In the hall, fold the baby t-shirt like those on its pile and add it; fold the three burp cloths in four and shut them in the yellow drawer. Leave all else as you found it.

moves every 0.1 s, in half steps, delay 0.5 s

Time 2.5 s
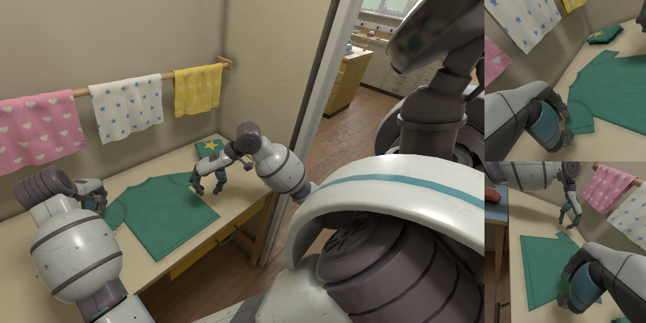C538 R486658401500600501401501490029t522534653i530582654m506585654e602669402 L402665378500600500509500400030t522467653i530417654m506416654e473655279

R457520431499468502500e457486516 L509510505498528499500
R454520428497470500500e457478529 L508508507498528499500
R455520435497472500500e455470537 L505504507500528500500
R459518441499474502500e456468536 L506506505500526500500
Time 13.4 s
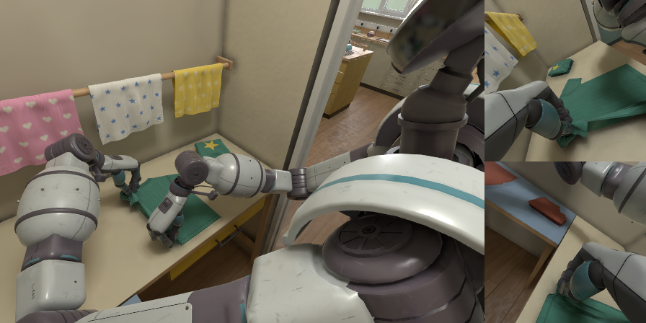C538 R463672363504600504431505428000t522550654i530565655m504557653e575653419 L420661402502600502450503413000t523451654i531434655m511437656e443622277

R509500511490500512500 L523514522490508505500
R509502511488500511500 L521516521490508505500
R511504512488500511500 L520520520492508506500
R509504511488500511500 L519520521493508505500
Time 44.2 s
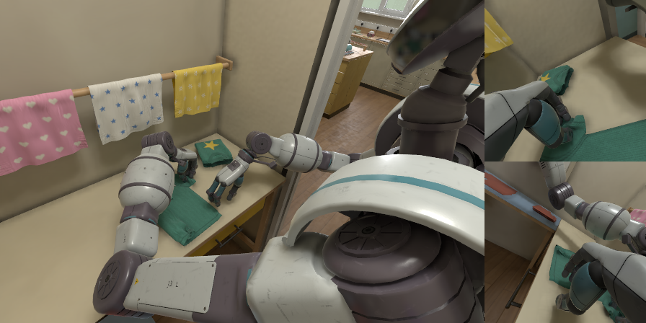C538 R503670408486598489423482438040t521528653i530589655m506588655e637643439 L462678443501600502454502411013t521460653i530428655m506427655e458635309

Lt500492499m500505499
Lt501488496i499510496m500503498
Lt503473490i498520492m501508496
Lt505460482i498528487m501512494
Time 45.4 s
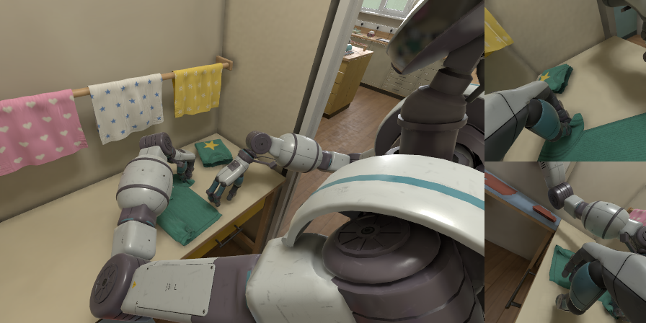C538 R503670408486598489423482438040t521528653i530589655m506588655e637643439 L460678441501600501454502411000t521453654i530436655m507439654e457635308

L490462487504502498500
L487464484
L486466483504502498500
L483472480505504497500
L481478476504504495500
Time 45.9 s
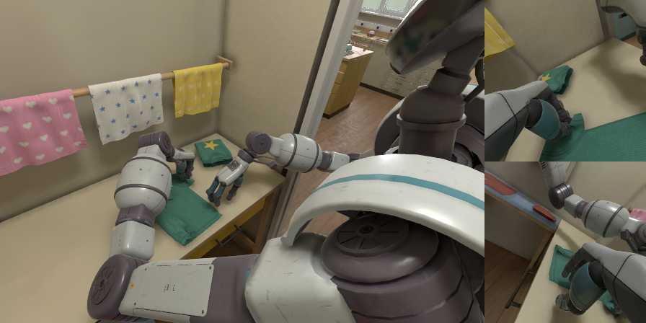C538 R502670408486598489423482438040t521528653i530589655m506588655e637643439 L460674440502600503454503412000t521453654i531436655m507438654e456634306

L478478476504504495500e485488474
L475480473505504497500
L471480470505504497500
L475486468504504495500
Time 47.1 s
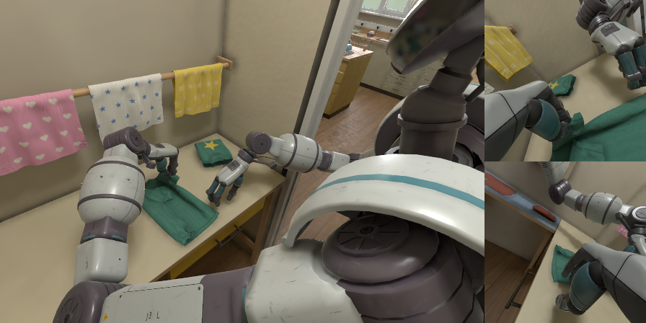C538 R502670408486598489423482438040t521528653i530589655m506588655e637643439 L447660426507599512449514415000t521453654i531436655m507438654e450631292

hold
Re496514486
Re490534465
Re488546450
Re483548443
R500500497e480548441
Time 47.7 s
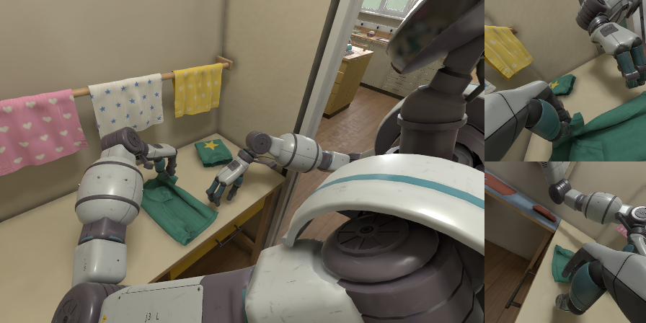C538 R502670408486598489423482438040t521528653i530589655m506588655e637643439 L447660426507599512449514415000t521453654i531436655m507438654e450630291

Re476548439
Re474546438
R500500500501500498500e470544437
Re474532451
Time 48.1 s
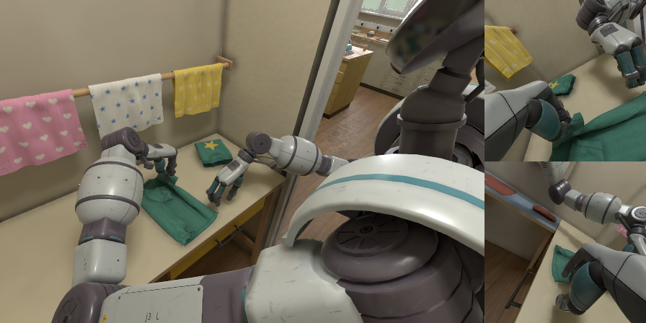C538 R502670408486598489424482438040t521528653i529589655m506588655e635651429 L447660426507599512449514415000t521453654i531436655m507438654e450630291

hold
hold
hold
R496500505499500502500
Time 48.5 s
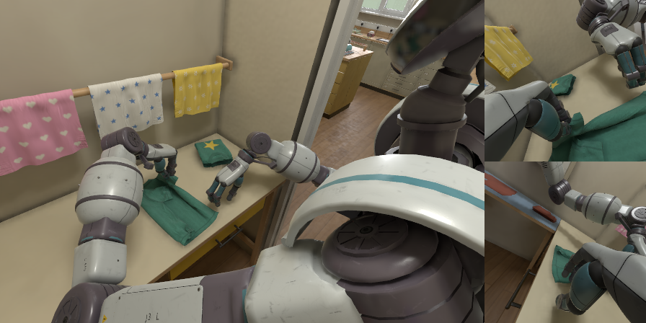C538 R503670408486598489424482438040t521528653i529589655m506588655e630661416 L447660426507599512449514415000t521453654i531436655m507438654e449631291

R492500506496500505500
R488500511493502508500
R485500514492502509500
R481500516491502513500
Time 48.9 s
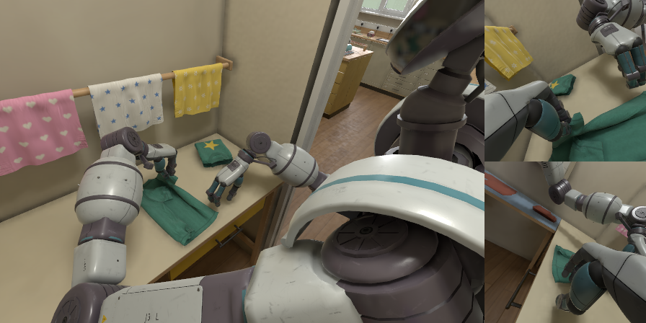C538 R503670408486598489423483438040t521528653i529589655m506588655e629663413 L447660426507599512449514415000t521453654i531436655m507438654e449631291

R477500514488502516500
R474502515488502516500
R471502512488504516500
R471504509486504517500
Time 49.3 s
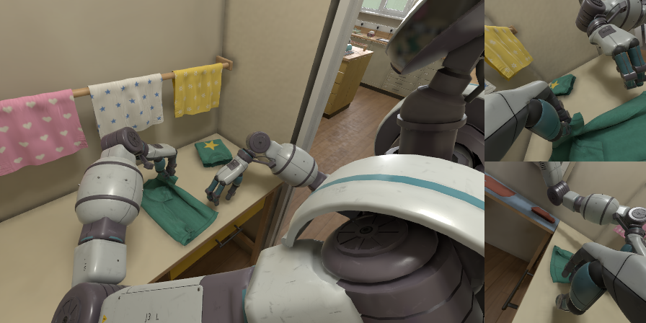C538 R501670409482597486424478439040t521528653i529589655m506588655e628664412 L447660426507599512449514415000t521453654i531436655m507438654e449631291

R472504508486502517500e482514469
R469506505491502513500
R466512503494502510500
R466516497495500509500
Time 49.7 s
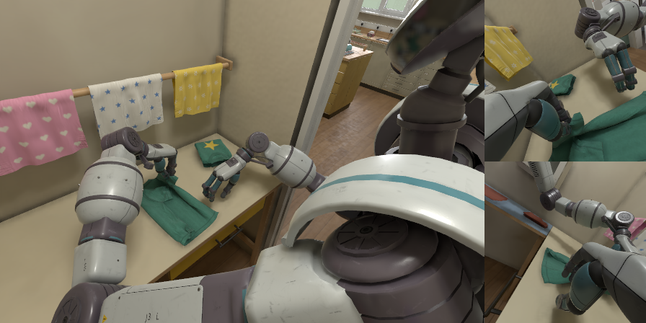C538 R495670412472593479426464442040t521528653i529589655m506588655e626666409 L447660426507599512449514415000t521453654i531436655m507438654e450631291

R465516491496500507500
R471510485
R477504478499500502500
R480500475499500502500
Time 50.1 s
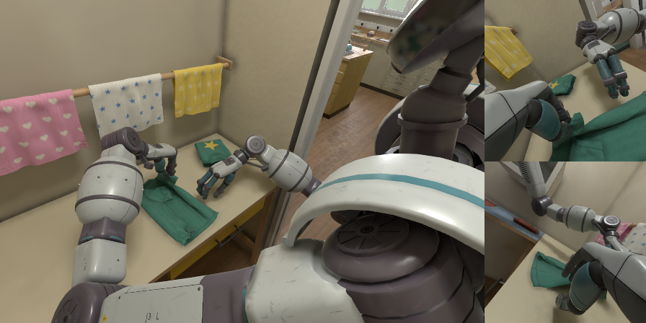C538 R488671413461588471430452447040t521528653i529589655m506588655e622668404 L447660426507599512449514415000t521453654i531436655m507438654e450630291

R480500475
R483500480t500499500
R486500483
R490500487
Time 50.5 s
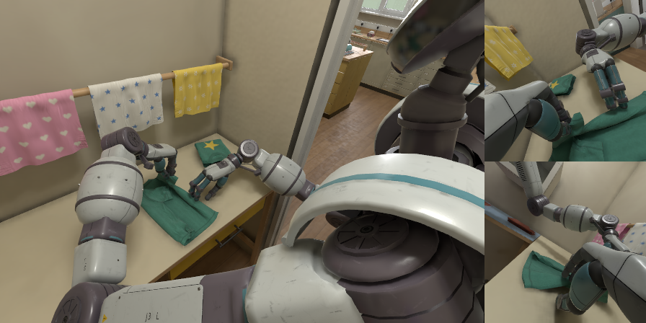C538 R481674411458585469432448449040t521528653i529589655m506588655e617669401 L447660426507599512449514415000t521453654i531436655m507438654e450630291

R494500489
R495500493
Rt501500500
R500500500
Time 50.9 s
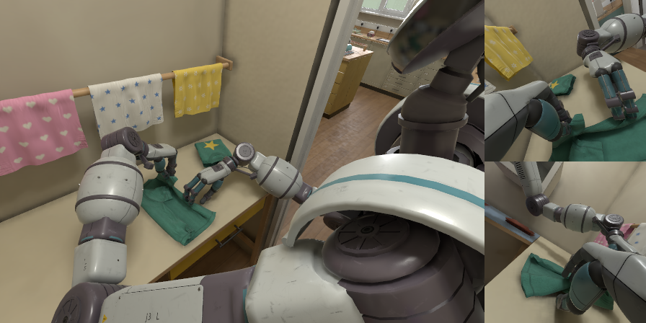C538 R477674406458585468432447449040t521528653i529589655m506588655e615670399 L447660426507599512449514415000t521453654i531436655m507438654e450630291

hold
hold
L500498500503502497500
L500496500507502495500
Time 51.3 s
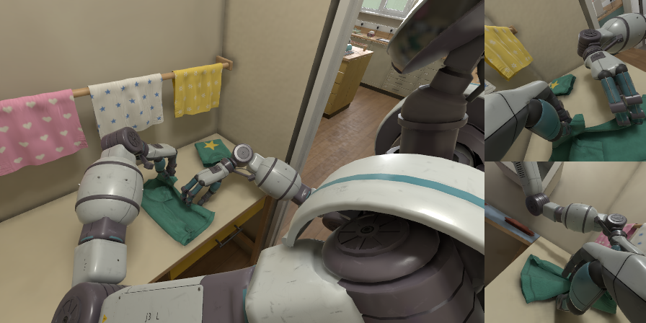C538 R476673404458585468432447449040t521528653i529589655m506588655e614670399 L447660426507599512449514415000t521453654i531436655m507438654e450630291

L500492497511502494500
L498490496515502492500
Rt499500500 L497488497516502490500
L498488499518500489500
L498488499518502489500
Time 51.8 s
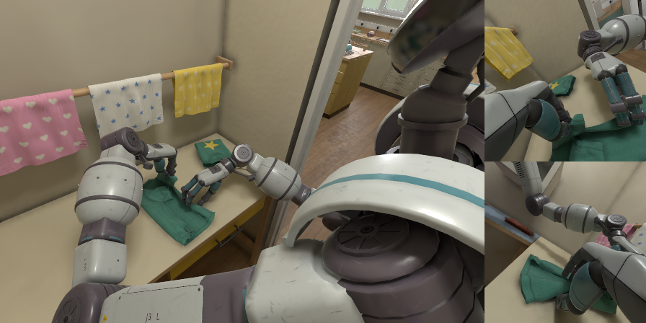C538 R476673404457585468432447449040t522528653i529589655m506588655e614670399 L447660426509599514448517416000t521453654i531436655m507438654e450631291

L500488497516502490500
L498488499516502490500
L498490499515502489500
L498494499512502492500
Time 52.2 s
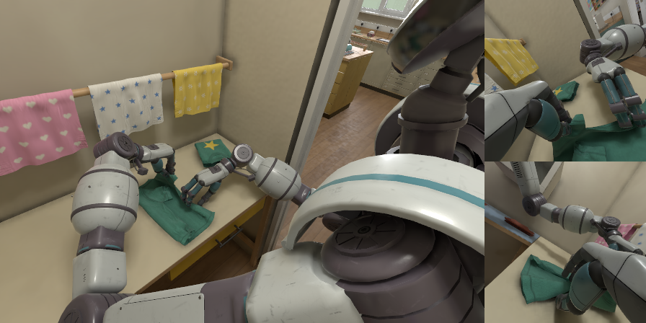C538 R476673404457585468432447449040t521528653i529589655m506588655e614670399 L447657426516596525449529419000t521452654i531436655m507438654e452634288

L500494500508500494500
L500496500505500497500
hold
hold
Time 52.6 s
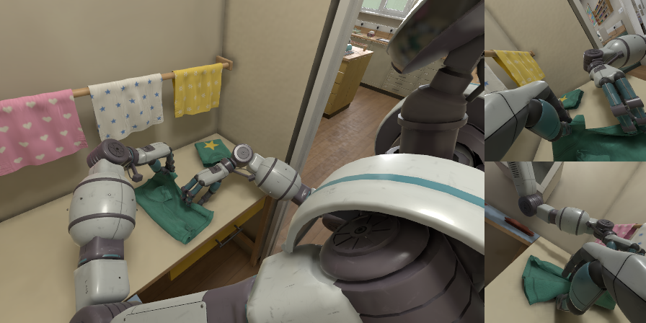C538 R476673404457585468432447449040t521528653i529589655m506588655e614670399 L447655426524591535451542424000t521452654i531436655m507438654e455638286

hold
R502500501499500502500t500499500
R503498503496500505500t500496500i500504500m500504500
R506496505493500508500t500494500i500506500m500506500
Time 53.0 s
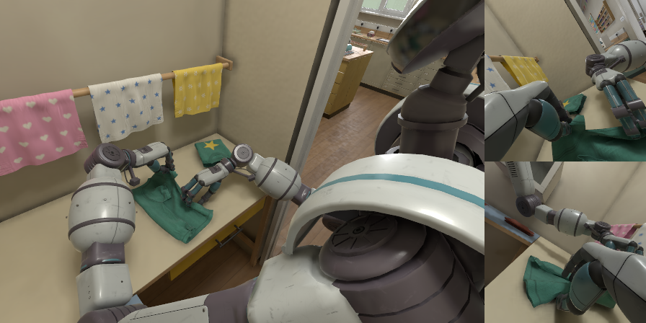C538 R476673404457585468432447449040t521528653i529589655m506588655e614670399 L447654426526588539452547426000t521452654i531436655m507438654e457639285

R506494508492500512500
R506494508492500512500i500502500
R506496505491500511500
R505496504493500508500
R503498505495500506500
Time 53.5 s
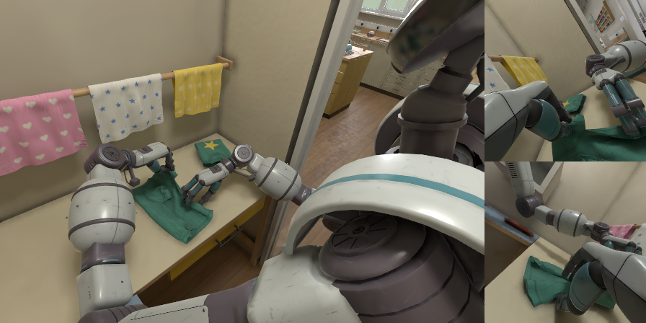C538 R476673405456583467434445450044t521526653i530591655m506590655e615671398 L447654426526588539452547426000t521452654i531436655m507438654e457639285

hold
hold
hold
hold
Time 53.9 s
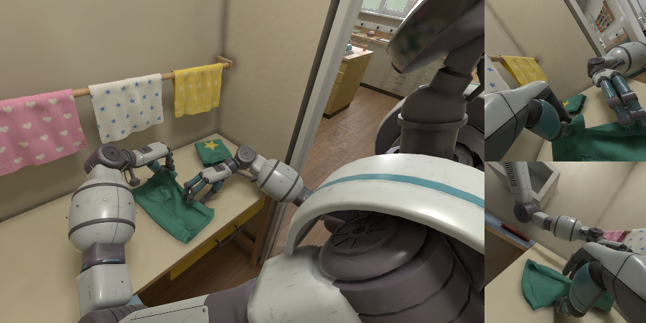C538 R478672406449577462438436453052t521522653i530594655m506594655e616672395 L447654426526588539452547426000t521452654i531436655m507438654e457639285

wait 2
R496500502500502500500
R492500506
R487500510
R485500511501502498500
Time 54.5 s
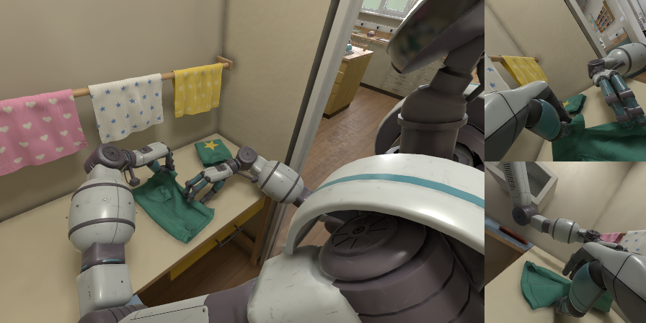C538 R478671406448576461440435454052t521522653i530594655m506594655e616672394 L447654426526588539452547426000t521452654i531436655m507438654e457639285

R482502511501504498500
R482502508501504498500
R483502501
R482500493
R482498484500502500500e485506487
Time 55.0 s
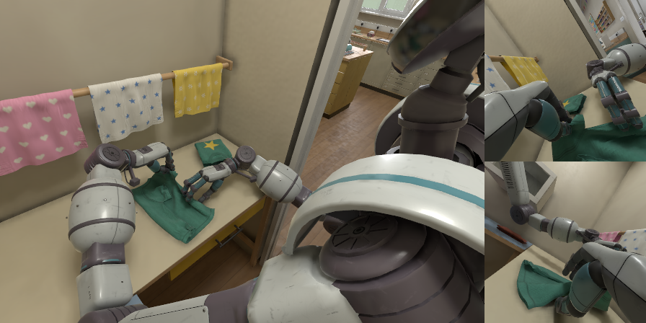C538 R475671408447576461439435455052t521522653i530594655m506594655e614671395 L447654426526588539452547426000t521452654i531436655m507438654e457639285

R482498482e485506484
R489496482
R498490487
R508486488
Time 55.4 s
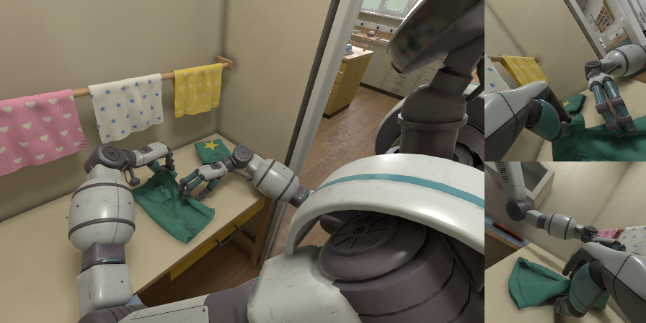C538 R472672408447576463438436456052t521522653i530594655m506594655e611671396 L447654426526588539452547426000t521452654i531436655m507438654e457639285

R515484486
R517486486
R518490489
R518492492
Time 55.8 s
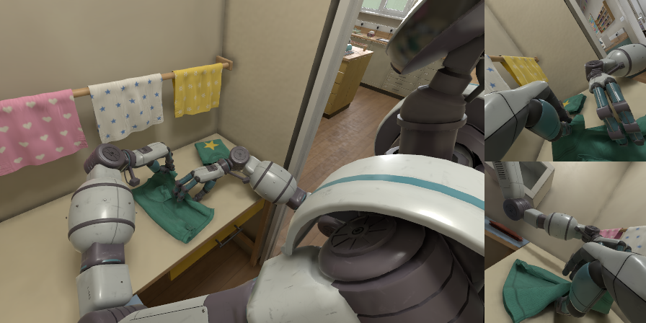C538 R469671405447576463437436456052t521522653i530594655m506594655e609672393 L447654426526588539452547426000t521452654i531436655m507438654e457640285

R517494493
R512498495
R508500497
R504500498
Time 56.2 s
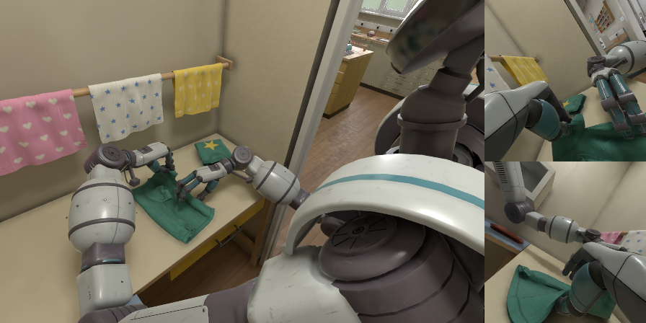C538 R472668402447577463437436456052t521522653i530594655m506594655e613672392 L447654426526588539452547426000t521452654i531436655m507438654e457640285

hold
hold
hold
hold
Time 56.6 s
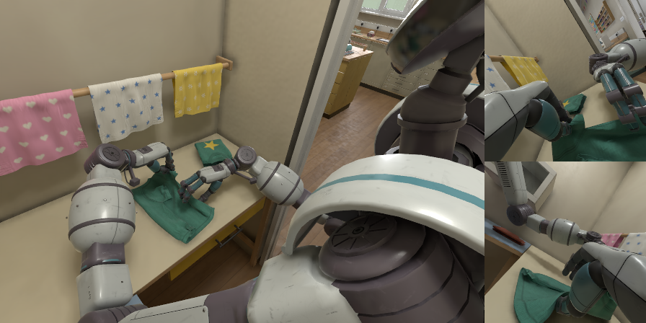C538 R475667401447576463437436456052t521522653i530594655m506594655e615673392 L447654426526588539452547426000t521452654i531436655m507438654e457640285

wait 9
R502502501t500504500i500497500m500497500
R503502503t500506500i500495500m500495500
R505504504i500495500m500495500
R505504504t500505500i500495500m500495500
Rt500504500i500495500m500495500
R503502503t500504500i500495500m500495500
R504502501t500504500i500495500m500495500
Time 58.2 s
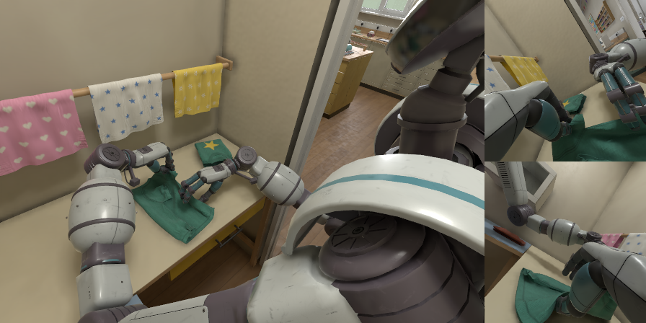C538 R475667401447576463437436456048t521524653i530593655m506593655e616673392 L447654426526588539452547426000t521452654i531436655m507438654e457640285

R506504502t500504500i500495500m500495500
Rt500505500i500495500m500495500
R503502503t500505500i500495500m500495500
R503502503t500505500i500495500m500495500
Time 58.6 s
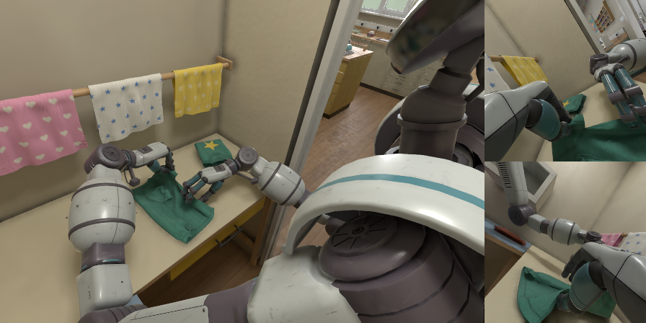C538 R476668402447576463437436456036t521530653i529586655m506586655e616673392 L447654426526588539452547426000t521452654i531436655m507438654e457640285

R505504504t500505500i500495500m500495500
R503504503t500505500i500495500m500495500
R503504503t500505500i500495500m500494500
R503502503t500505500i500494500m500494500
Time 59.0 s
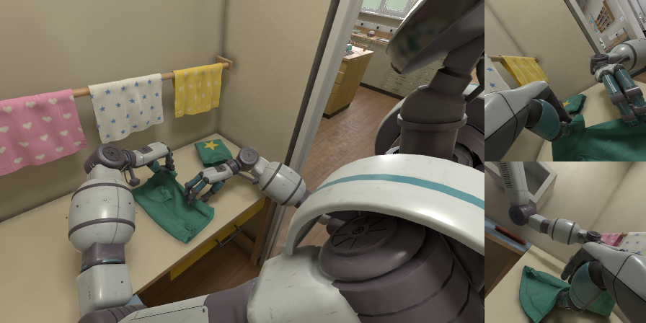C538 R477668402447576463437436456024t521535653i529580655m506580655e617673392 L447654426526588539452547426000t521452654i531436655m507438654e457640285

R503502503t500505500i500494500m500494500
R503502503t500505500i500494500m500494500
R504504501t500505500i500494500m500494500
R506504502t500506499i500493499m500494499
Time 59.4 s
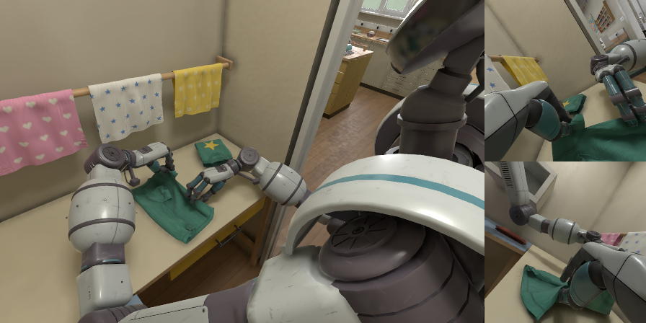C538 R478669403447576463437436456012t521541653i529574655m506574655e618673392 L447654426526588539452547426000t521452654i531436655m507438654e457640285

Rt500507499m500495499
R502502501t500504499i500496499m500498499
Rt502519494i500487495m501494497
Rt503533487i499477490m501489494
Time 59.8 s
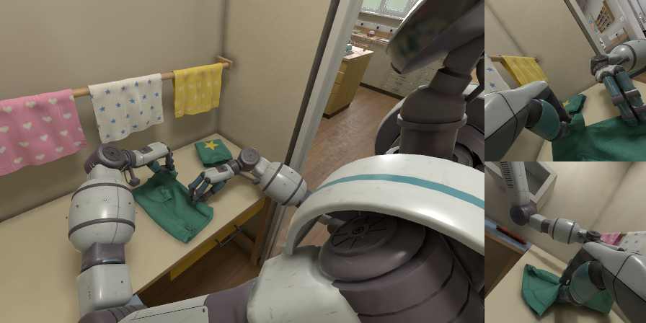C538 R479670403447576463437436456000t521546654i529567655m506566655e618673392 L447654426526588539452547426000t521452654i531436655m507438654e457640285

Rt505542480i498471486m502485492
hold
hold
hold
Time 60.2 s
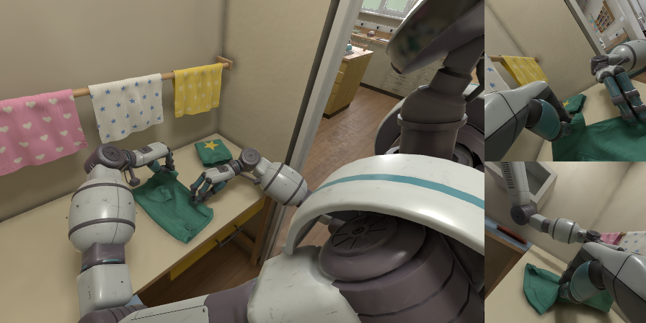C538 R479670404447576463437436456000t521546654i530565656m505564655e619673392 L447654426526588539452547426000t521452654i531436655m507438654e457640285

hold
hold
R500498500503500497500 L498502499
R501494498505500494500 L497504497
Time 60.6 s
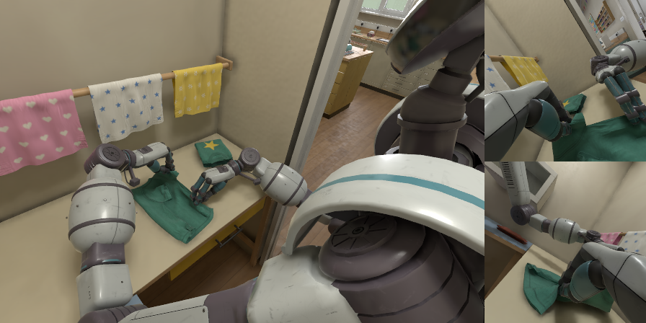C538 R479670404447576463437436456000t523548654i530564655m512563655e619672392 L447654426526588539452547426000t521452654i531436655m507438654e457640285

R501492496508500491500 L495506496
R501490496509500487500 L495508496
R500488494510500485500 L495510493
R499488492513500482500 L494512492
R499488489514500478500 L492514491
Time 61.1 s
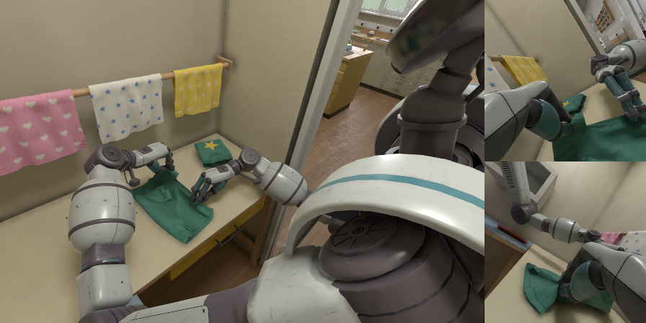C538 R479670404449578465436438455000t523548654i530564655m511563655e619672393 L447654426526588539452547426000t521452654i531436655m507438654e457640285

R498486487515500476500e473488535 L491514489
R497490485517498475500e468488531 L491516489
R496492486517498475500 L489516491
R496492486518500476500 L489516491
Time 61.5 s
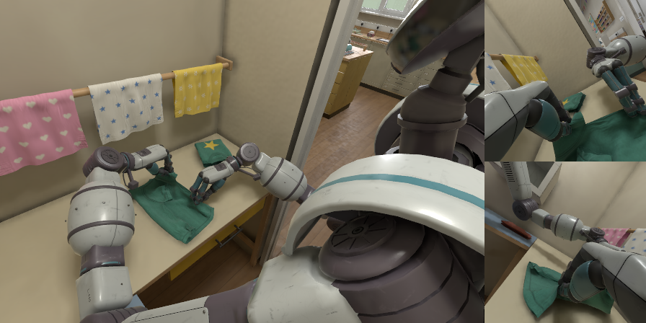C538 R480668403458586471430449451000t523548654i530564655m511563655e618670399 L446657424526588539452547426000t521452654i531436655m507438654e457640284

R495496485518500476500 L491518489
R495498485517500475500 L492518491500502500500
R495496485517500475500 L491516489501502498500
R493500483517500475500 L489516491
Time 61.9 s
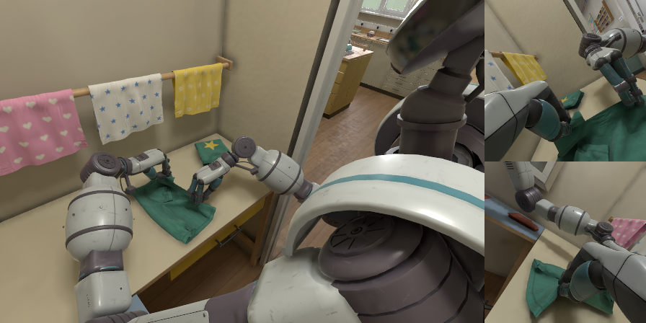C538 R480666400474595482422468445000t523548654i530564655m511563655e612667406 L444660422526588539452547426000t521452654i531436655m507438654e458641282

R492502482517500475500 L489516491501502498500
R490506481517500475500 L489514491
R490510481519500474500 L489516491
R489514480519498474500 L489516491502500501500
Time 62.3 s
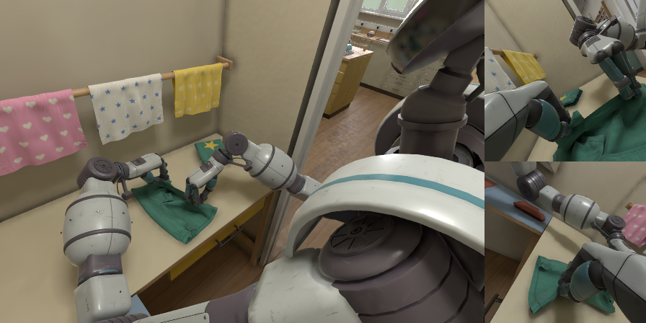C538 R480666398492599494418490443000t523548654i530564655m511564656e603664412 L442663420527588539451548427000t521452654i531436655m507438654e458642281

R487514478517498475500 L489516491503502500500
R488516477514500478500 L489516491
R489518480513500479500e454482508 L491514492
R490516481512500484500e460476516 L492512493
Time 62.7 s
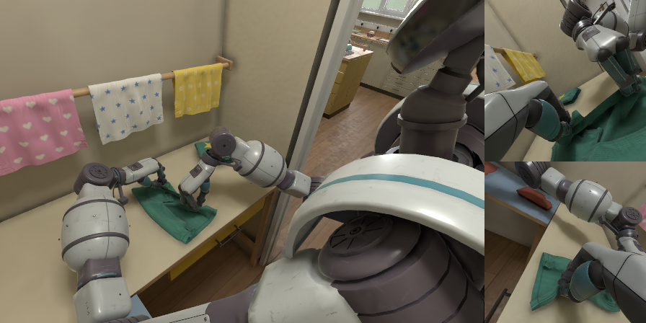C538 R478667395510599507418512444000t523548654i530564655m511564656e591660416 L441667418528588539451548427000t521452654i531436655m507439654e459642281

R492514485510500485500e467476517 L493508496502500501500
R495512488506500490500e475486508 L494506498
R497510492504500493500 L497504497
R500506494 L496502499500500500500
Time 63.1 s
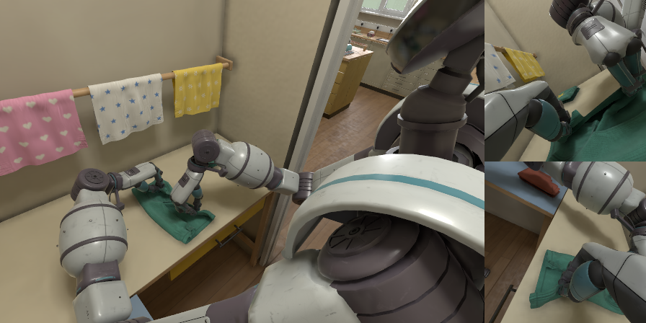C538 R476670392526595519422532446000t523548654i530564655m511564656e580656417 L439670416529587540450549429000t521452654i531436655m507439654e460643280

hold
hold
hold
hold
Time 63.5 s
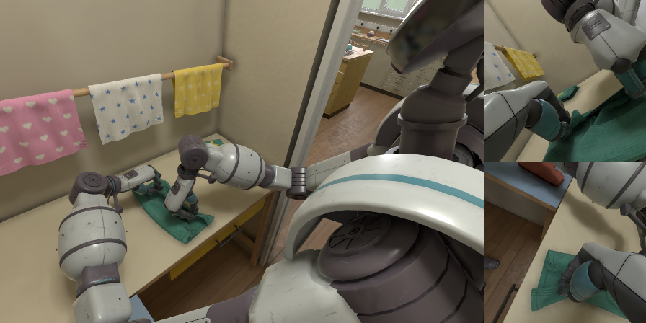C538 R475673390534591524425542448000t523548654i530564655m511564656e574653419 L438672415529587540450550429000t521452654i531436655m507439654e460644280

hold
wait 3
Rt503537482i498474487m496486492e499494507 L499498502t505462482i497526487m500510494
R500500497t501520491i499492496m495496496e500488516 L497496500t503479491i498511494m499499497
R500498497t499494498i499511499m496513499e499484523 Lt501504498i499489500m499485500
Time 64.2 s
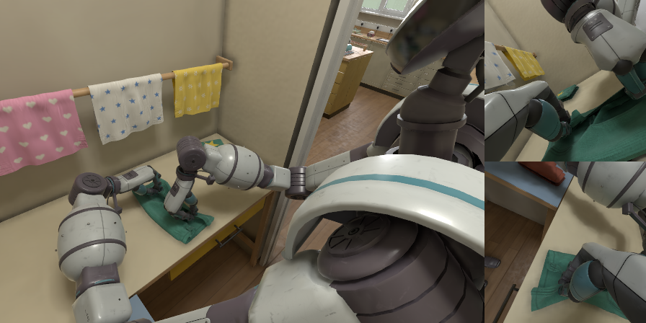C538 R475673390534591524426542448000t523548654i530564655m511564656e573653419 L438672415529587540450550429000t521452654i531436655m507439654e460644280

Rt499481500i500520500m497520500e500484521 L497496500t501517500i499482499m500483500
Rt500478501i500522499m498521500 Lt501520501i500481499m501481501
R498498499t500484501i500514500m499513500 L498496499t500515501i500487499
R500498497t500495500i500504500m500504500 Lt500505500i500496500m500494501
R498496499 L498496499
R497494497499500502500t500501500i500499500 Lt500499500
